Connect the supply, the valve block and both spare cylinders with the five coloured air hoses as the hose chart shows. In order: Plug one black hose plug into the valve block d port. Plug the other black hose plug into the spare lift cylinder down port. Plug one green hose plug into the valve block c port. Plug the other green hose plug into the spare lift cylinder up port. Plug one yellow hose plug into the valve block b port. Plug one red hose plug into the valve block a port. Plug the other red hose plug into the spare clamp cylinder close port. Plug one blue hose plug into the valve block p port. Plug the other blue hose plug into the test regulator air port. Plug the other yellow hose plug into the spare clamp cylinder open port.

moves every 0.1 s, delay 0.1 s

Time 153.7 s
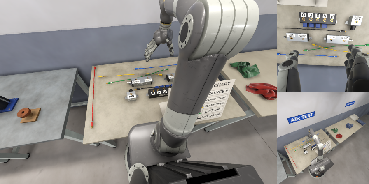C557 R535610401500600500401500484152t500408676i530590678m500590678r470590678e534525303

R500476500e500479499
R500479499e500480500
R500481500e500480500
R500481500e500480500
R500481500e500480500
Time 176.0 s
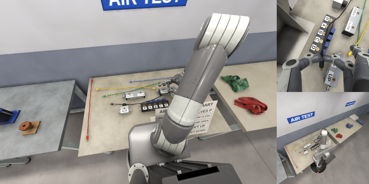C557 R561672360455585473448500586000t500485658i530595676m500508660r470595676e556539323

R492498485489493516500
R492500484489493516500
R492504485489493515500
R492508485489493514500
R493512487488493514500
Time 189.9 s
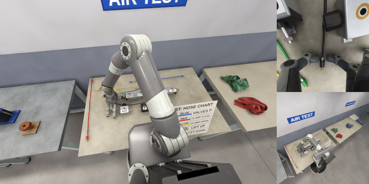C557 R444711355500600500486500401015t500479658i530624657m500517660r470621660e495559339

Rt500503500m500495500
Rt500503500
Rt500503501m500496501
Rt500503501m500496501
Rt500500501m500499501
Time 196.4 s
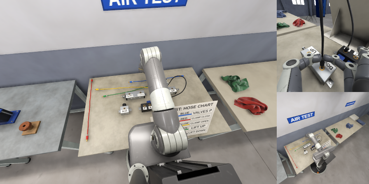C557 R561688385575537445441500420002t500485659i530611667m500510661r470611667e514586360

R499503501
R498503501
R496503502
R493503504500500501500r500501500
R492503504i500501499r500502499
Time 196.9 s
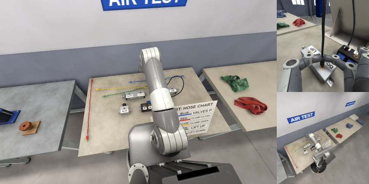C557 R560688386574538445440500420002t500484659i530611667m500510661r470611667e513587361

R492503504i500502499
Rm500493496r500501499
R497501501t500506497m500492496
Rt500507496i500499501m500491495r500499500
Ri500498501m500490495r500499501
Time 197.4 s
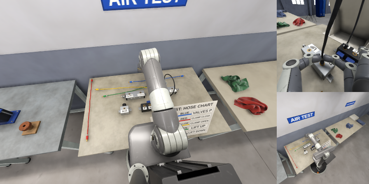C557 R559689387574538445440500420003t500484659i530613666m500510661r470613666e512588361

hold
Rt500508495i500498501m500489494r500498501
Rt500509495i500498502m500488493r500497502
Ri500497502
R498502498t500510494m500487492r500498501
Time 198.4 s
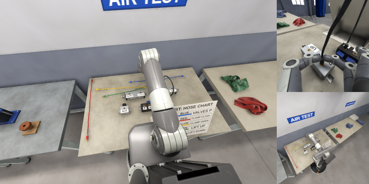C557 R558690387575538445440501420002t500484659i530608669m500509660r470608670e512589361

R496509500
R496508500t500513492i500497502m500482489r500498501
R496509499
R496511499t500514491i500497502m500481488r500498502
R496512499
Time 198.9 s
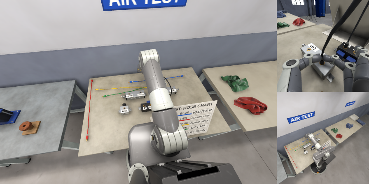C557 R559691387575537445440502420002t500484659i530605671m500509660r470606671e512590362

Rt500515491i500497501m500480487r500497502
hold
Rt500516490i500497501m500479486r500499500
Ri500498501m500478486r500498500
Ri500498501m500477485r500498501
R496510501t500517489i500498502r500496502
R496506501
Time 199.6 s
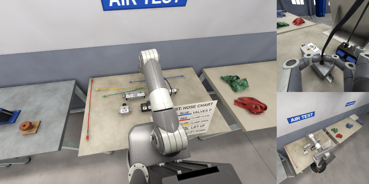C557 R559691387574538445440501420002t500484659i530600673m500509660r470601673e513590362

R496501501t500518488i500497502m500476483r500496502
R497499501
R497498501t500519488m500475482r500497501
hold
R497498501
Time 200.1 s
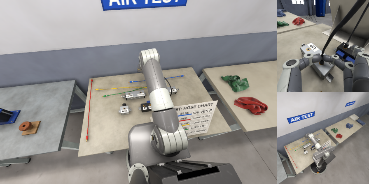C557 R558690386574538445440500420001t500484660i530597675m500509660r470596676e512589361

Ri500498500m500474482r500499501
hold
hold
hold
Rt500519487i500500501
R498499501t500514491i500506497m500482487r500506497
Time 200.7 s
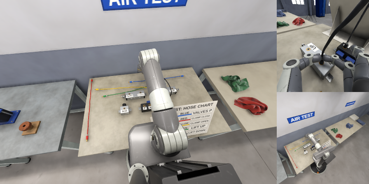C557 R558691386574537445440500420001t500484660i530596676m500509661r470595677e512589361

Rt500501497i500516491m500499495r500517491
Rt500492498i500517490m500513499r500528482
Rt500489499i500521486m500516500
Rt500489500i500517488m500516502r500514489
R499499501500498500500t500494500m500508501
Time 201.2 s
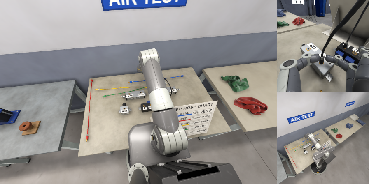C557 R558690386574538445440500420024t500475659i530620661m500523660r470622659e512589361

R497498502500496500500t500498499m500502500
R494497503500494500500m500499500
R493495503500491500500
R491493505500488500500
R489491506500485500500
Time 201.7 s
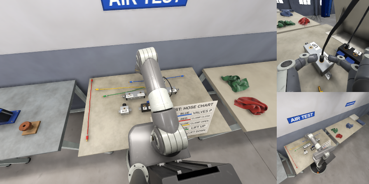C557 R555688389582538456453500412028t500473657i530625657m500524660r470624657e508585358

R487489506500484500500e489481489
R487486507500483500500e490478487
R488483507500482500500
R485481507500482500500
R475478504501488501500
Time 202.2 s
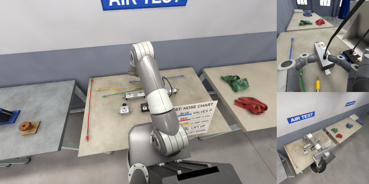C557 R548680393591538485484499401028t500473658i530625657m500524660r470624657e502572350

R465477500501493504500
R458480496501495508500
R454485494501496511500
R452489493500496512500
R452491493500496512500e503482486
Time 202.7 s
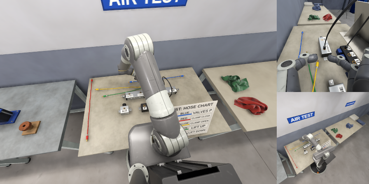C557 R524670391585552496495500400028t500473658i530625657m500524660r470624657e498558340

R451493493500496513500
R451495492500496514500
R451497492500496514500
R451498492500495513500
R451499493499495513500
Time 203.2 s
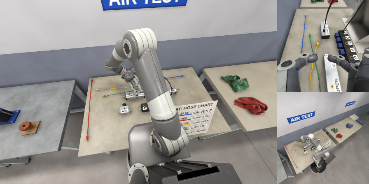C557 R497668387570571503504500400028t500473658i530625657m500524660r470624657e499551333

R452501493499496514500
R452503493499496514500
R452504493499495513500
R452505493498495514500
R453507493498495514500
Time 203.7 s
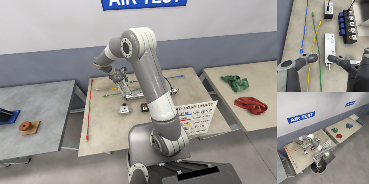C557 R469670383550586507513500401028t500473658i530625657m500524660r470624657e498550332

R454509494498495514500
R453511493498495514500e500507509
R453513493497495514500
R455516494497495514500
R457520494497495514500
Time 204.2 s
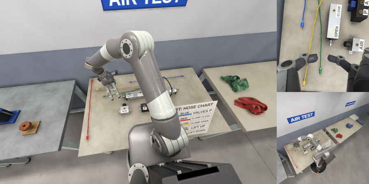C557 R443677379527596506522500403028t500473658i530625657m500524660r470624657e496555336

R457523494497495514500
R462529495496495513500
R467533496496496513500
R476534498497497511500
R486531499498497509500
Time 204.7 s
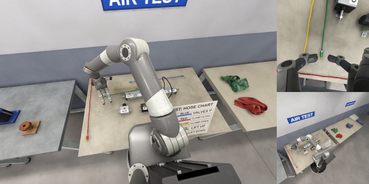C557 R423692376505600501530499405028t500473658i530625657m500524660r470624657e493567343

R494524499
R499516500500499503500
R500509501
R501505500
hold
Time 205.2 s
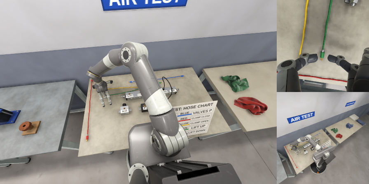C557 R421700376500600500532500405028t500473658i530625657m500524660r470624657e493571346

hold
hold
R501505501
R503511501500499500500
R504516500
R504518500500499500500
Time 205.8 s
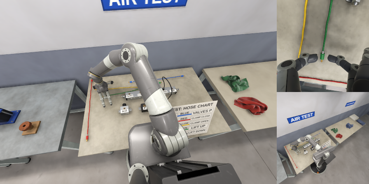C557 R421704376500600500533500406028t500473658i530625657m500524660r470624657e493573348

R503516500
R501513500
R500509500
R500506500
R500503500
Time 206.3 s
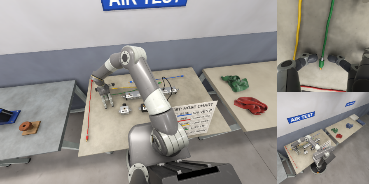C557 R422711376500600500533500406027t500473657i530625657m500524660r470624657e492577349

hold
Rt500501501
hold
Rt500504501m500497501
Rt500505501m500496501
Rt500504500
Rt500503500m500496500
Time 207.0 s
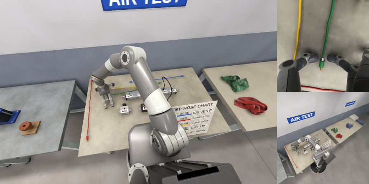C557 R422711376500600501533501406020t500477658i530625657m500521660r470624657e492577349

Rt500503500m500496500
Rm500496500
Rt500503501m500496501
Rt500503501m500496501
Rt500503501m500496501
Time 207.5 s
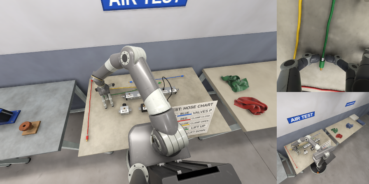C557 R422711377500600501533501406011t500481658i530625657m500515660r470624657e492577349

Rt500504500m500496500
Rt500504500m500496500
Rt500504500m500496500
Rt500501499i500499500m500497499
Rt500506496i500496503m500489494r500497503
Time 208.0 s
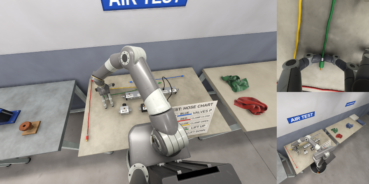C557 R422711376500600501533501406004t500484658i530624657m500512660r470624657e492577349

Rt500511494i500493506m500482489r500493506
Rt500512493i500492506m500481488r500491508
Ri500492506r500492507
Ri500492506m500481489r500491507
Ri500492506r500489508
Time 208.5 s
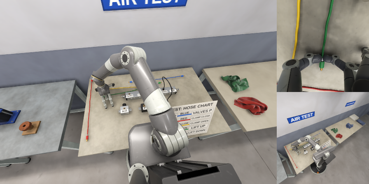C557 R422711376500600499533499406001t500485657i530619662m500510658r470619662e492578349

R500499501r500491507
R500497502t500512494i500492506r500492506
R500494502i500492505r500492506
R500491501i500492505r500493505
R500486500i500492505m500481488
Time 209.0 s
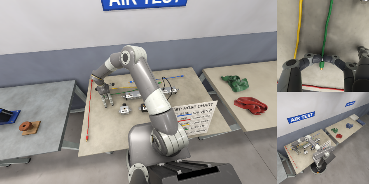C557 R422708376500600500533500406001t500485657i530609668m500510659r470610669e493576349

R500482499t500509495i500492505m500485492r500498501
R500480500t500506497i500492505m500490495r500498501
R501483500i500491504r500498501
R500489500i500492504m500490495r500496502
R500494500i500494503r500496502
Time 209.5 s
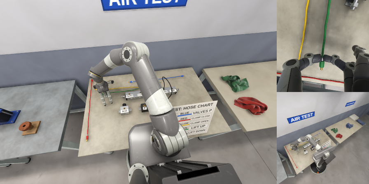C557 R422700376500600500533500406002t500485658i530597675m500510660r470605672e495570346

hold
Rr500496502
hold
Rr500496502
hold
R504498501500501500500
R510497503500502500500r500498501
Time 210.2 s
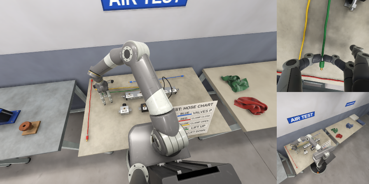C557 R422699376500600500533500406002t500485658i530594677m500510660r470599675e495569346

R518494505500504500500
R525492508499506500500
R534490510499508500500
R540488512500510500500
R545487513500511500500
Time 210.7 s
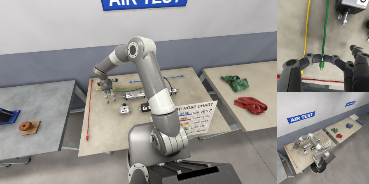C557 R436695380500600500523500403002t500485658i530594677m500510660r470597676e506562346

R549487512500510500500
R551490512500508500500
R552493510499506499500
R553495508499505499500
R553496508500504500500
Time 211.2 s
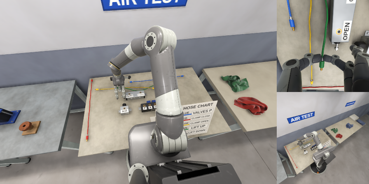C557 R463690386500600500507500400002t500485658i530594677m500510660r470597676e524553342

R553496508500504500500
R553496506499504499500
R553496503499504499500
R553495499500504500500
R552494493500505500500
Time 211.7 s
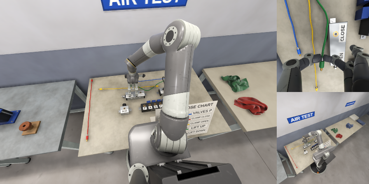C557 R493687389500600500499500400002t500485658i530594677m500510660r470597676e540547336

R550492489500505499500
R546487486499503497500
R540482484499502494500
R528483485499502488500t500508496m500488493r500499500
R517487487498501483500t500509495m500486492
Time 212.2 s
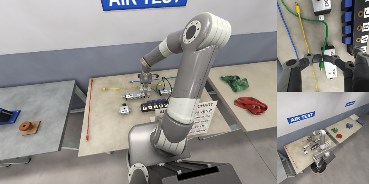C557 R518680382506600500492500400002t500485658i530594677m500510660r470597676e545537324

R510490490498501480500t500510494m500484490r500499500
R510491490498501479500t500511493m500482489r500498500
R511491488498502480500t500512493m500481488
R511492487498502480500t500513492m500480487
R512493486498502479500
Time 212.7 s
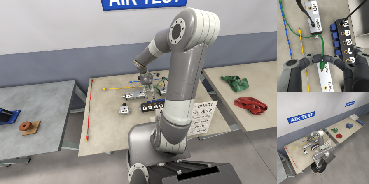C557 R525675376539592496490500401000t500485658i530594677m500509660r470594676e531536324

R513494485498502480500
R514496484497503480500
R515497482497504480500e481514515
R517498481497504480500
R519499479497504480500
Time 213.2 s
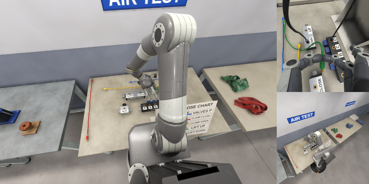C557 R534671366568572489485499401000t500486658i530594677m500509660r470594676e521541330

R521500476497505481500
R524503474496507482500
R527510473496509483500
R527517473496510485500
R520523479497509489500t500510495i500499500m500485491r500499501
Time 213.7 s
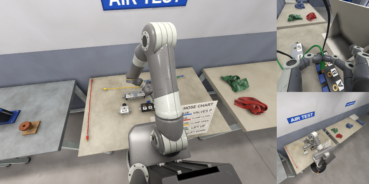C557 R548674352585545475472500404000t500486658i530594677m500509660r470594676e514553341

R512526487498507493500t500506497i500498501m500490495r500498501
R506523494499504497500i500499500r500499501
R502516498t500507496i500501500m500489494
R501508499t500509495m500487492r500501500
R500504499t500508496m500488493
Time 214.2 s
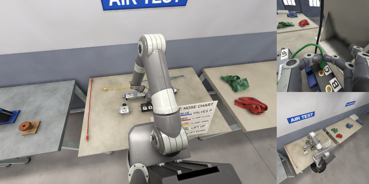C557 R553685347587537466464500407001t500485658i530593677m500509660r470593677e512565349

Rt500507496m500490494
hold
hold
hold
R500503503500501501500
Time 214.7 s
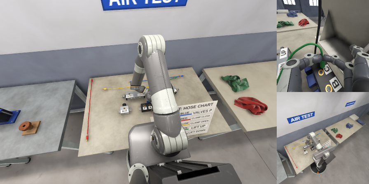C557 R553685347587537466464500407001t500485658i530594677m500510661r470594677e512565349

R500506505
R500506504e503506505
R499505502501500500500
R499504500
R498504500
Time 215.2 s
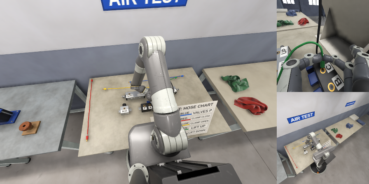C557 R553688348586538466463500407001t500485658i530594677m500510661r470594677e513567351

R498503501
R498502501
R497502501t500508496i500500499m500487493
R496502501t500509495m500485491
R494502502t500510494m500484490
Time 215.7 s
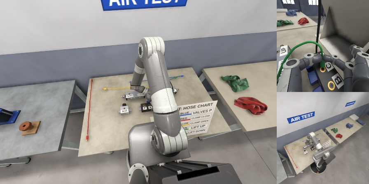C557 R552689349586538466463500407001t500486658i530594677m500510661r470594677e512568352

R492502503t500511493m500482488
R491502504t500513493m500480487
R491502504t500512494i500501500m500481488r500501500
R490503503t500509495i500503499m500485491r500503499
R490503503i500505498m500484490r500505498
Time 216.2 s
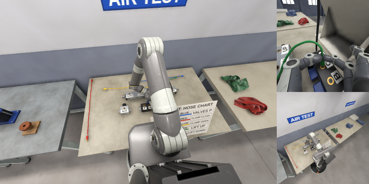C557 R549688350586538465462501407000t500486658i530595676m500510661r470595676e510568352

Rt500510494i500505498m500483489r500505497
hold
Rt500512493m500481487
R498501501
Ri500499500m500480486r500499501
